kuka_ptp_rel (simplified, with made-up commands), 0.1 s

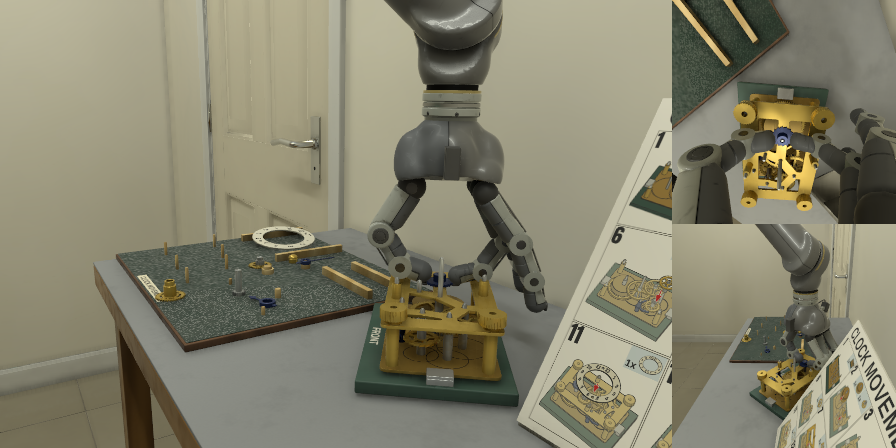R joints -33 57 -41 94 33 57 -10, 645 34 68, -1 0 -100, 82 -57 -1, 17, tips 0 -23 158, 30 95 176, 0 17 160, -30 95 176. Torso joints 876. Base. Camera 267 -438 267, 45 86 -22, 89 -46 1

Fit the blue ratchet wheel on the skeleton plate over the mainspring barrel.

GRIP(2.3)
SET_middle({middle_x 0.0, middle_y 1.5, middle_z 0.5})
